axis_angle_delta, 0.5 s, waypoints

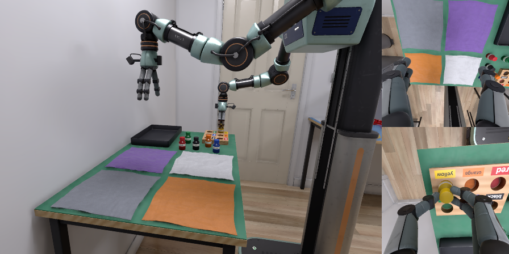R 365 -465 80, 0 0 -100, 1 100 0, 18, tips 0 -18 145, 12 17 146, -12 17 146. L 613 125 315, 0 0 -100, 0 -100 0, 126, tips 0 75 145, 12 -74 147, -12 -74 147. Base. Camera 341 850 386, 16 -96 -24, -98 -17 2

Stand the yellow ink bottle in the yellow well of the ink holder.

right position: 0.0 0.0 -0.9; rotation: -0.96 -0.27 -0.05 0.1; gripper: 0.3; thumb: 0.0 1.2 -0.5; index: 0.0 -1.0 -0.3; middle: 0.0 -1.0 -0.3
left position: 0.0 0.0 0.0; rotation: -0.19 -0.98 0.09 0.1
base: 0.0 0.0 0.0
